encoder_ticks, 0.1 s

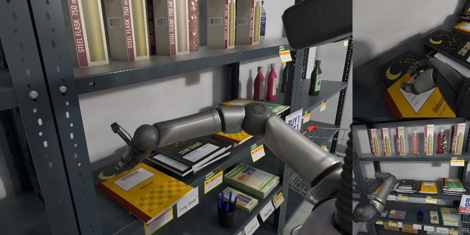R joints 118 15 66 77 74 66 -29, 660 19 68, 54 48 -69, 45 -86 -24, 27, tips 13 20 104, 18 59 105, 3 59 105, -10 59 102. Torso joints 593. Base. Camera 26 371 459, 68 -66 -32, -70 -71 -5
3388,2216,2795,2927,2895,2803,1713,27,13,20,104,18,59,105,3,59,105,-10,59,102,593,0,0,2048

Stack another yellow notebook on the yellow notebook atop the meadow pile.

3434,2271,2844,3072,3025,2982,2104,27,12,20,104,17,59,105,3,60,105,-11,59,102,593,0,0,2048
